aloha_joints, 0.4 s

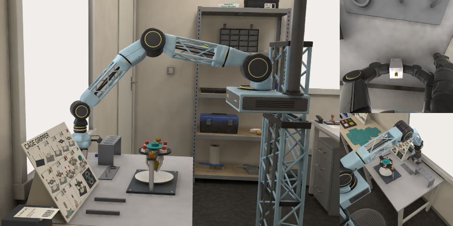R joints 3 74 18 68 -26 42 -68, 875 88 21, 0 0 -100, 2 100 0, 22, tips 0 -24 156, 30 102 174, 0 21 159, -30 102 173. Torso joints 652. Base. Camera 515 1873 574, -3 -99 -15, -100 2 3
[0.060, 1.286, 0.306, 1.180, -0.448, 0.739, -1.179, 0.14, 0.000, -0.024, 0.156, 0.030, 0.102, 0.174, 0.000, 0.021, 0.159, -0.030, 0.102, 0.173, 0.652, 0.000, 0.000, 0.000]

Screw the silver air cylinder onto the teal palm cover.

[0.129, 1.168, 0.367, 1.310, -0.508, 0.751, -1.388, 0.05, 0.000, -0.009, 0.149, 0.030, 0.098, 0.175, 0.000, -0.004, 0.145, -0.030, 0.095, 0.176, 0.652, 0.000, 0.000, 0.000]
